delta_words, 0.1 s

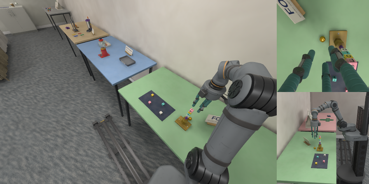R 386 565 385, -1 100 3, -16 3 -99, 39. Base. Camera 731, 0 74 68, 100 0 0

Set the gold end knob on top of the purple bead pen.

R right 2 down 17 away 1 ccw 9
